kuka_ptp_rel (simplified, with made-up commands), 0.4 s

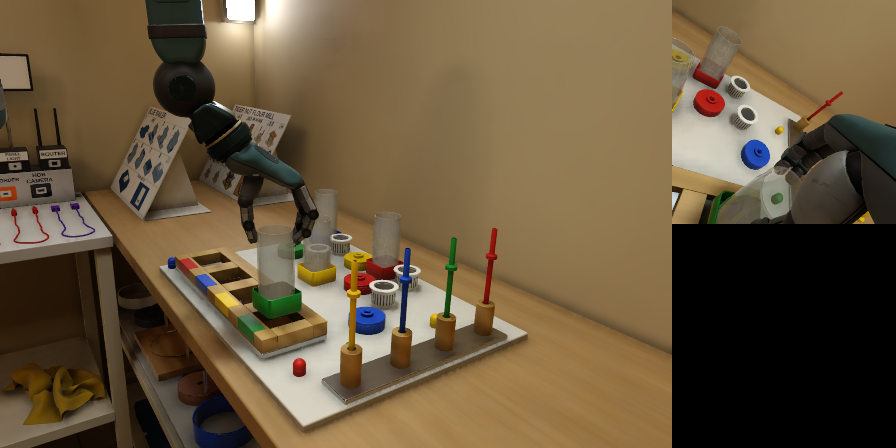R joints 22 43 134 -34 1, 463 -149 178, 1 1 -100, 92 -39 0, 46, tips 16 15 124, 21 76 125, 4 77 125. Torso joints 829. Base. Camera 137 -797 418, 53 80 -30, 84 -55 2

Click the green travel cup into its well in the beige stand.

PTP_REL {A1 -0.01, A2 5.08, A3 -2.03, A4 -3.33, A5 1.87}
GRIP(31.8)
